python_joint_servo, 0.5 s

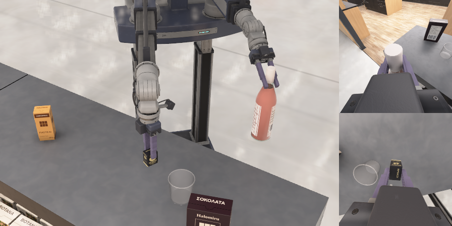R joints 8 168 190 0 -90 61, 801 -277 147, 0 0 -100, -93 -36 0, 29. L joints 0 16 4 -1 -28 1, 682 169 274, 88 0 -47, 0 -100 0, 29. Torso joints 817. Camera 1837 -422 1064, -79 16 -59, 20 98 0
right.servo_j([0.143, 0.168, 0.190, 0.001, -1.574, 1.061])
right.gripper.move(0.029)
left.servo_j([-0.003, 0.016, 0.004, -0.011, -0.488, 0.014])
left.gripper.move(0.029)
torso.move(0.817)

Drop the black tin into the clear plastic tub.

right.servo_j([0.089, 0.182, 0.204, 0.003, -1.570, 0.985])
right.gripper.move(0.000)
left.servo_j([-0.004, 0.016, 0.003, -0.012, -0.489, 0.015])
left.gripper.move(0.000)
